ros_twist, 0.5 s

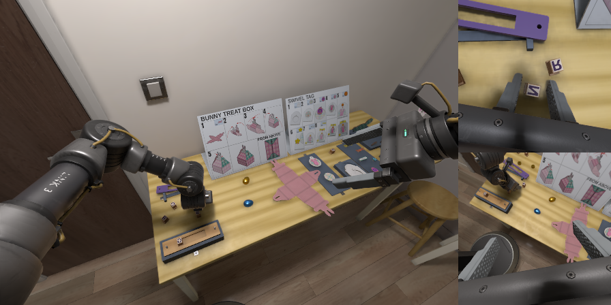R 407 -215 445, 36 50 -79, 90 -42 15, 110. L 542 161 24, 48 9 -87, 19 -98 0, 38. Base. Camera 131 6 723, 71 5 -70, 7 -100 0

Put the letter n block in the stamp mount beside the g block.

right_twist: {linear: {x: 0.000, y: 0.000, z: 0.000}, angular: {x: 0.00, y: 0.00, z: 0.00}}
right_gripper: {position: 0.110}
left_twist: {linear: {x: 0.001, y: 0.000, z: -0.001}, angular: {x: 0.00, y: 0.00, z: 0.00}}
left_gripper: {position: 0.015}
cmd_vel: {linear: {x: 0.000, y: 0.000}, angular: {z: 0.000}}
